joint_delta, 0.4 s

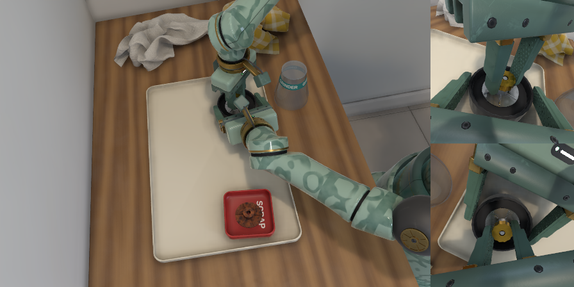R joints 82 16 -94 64 106 -90 107, 566 -104 49, 0 0 -100, 50 87 0, 28. L joints 40 3 -45 61 -107 40 -77, 563 -98 35, 35 -86 -38, -93 -38 0, 94. Torso joints 321. Base. Camera 507 467 766, 12 -52 -84, -99 -7 -9

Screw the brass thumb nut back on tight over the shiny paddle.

R500500500501501499500515 L500500500500500499501490 B500500500
